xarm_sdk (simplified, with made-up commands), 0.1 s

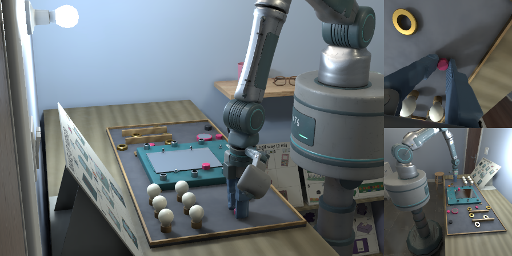R 483 308 22, 0 4 -100, -8 100 4, 22. Base. Camera 948 1399 663, -28 -90 -34, -96 29 1
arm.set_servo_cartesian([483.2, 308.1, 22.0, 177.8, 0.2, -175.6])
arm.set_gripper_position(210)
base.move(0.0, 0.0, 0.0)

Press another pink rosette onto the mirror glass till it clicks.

arm.set_servo_cartesian([483.3, 306.6, 49.3, 177.7, 0.4, -175.6])
arm.set_gripper_position(135)
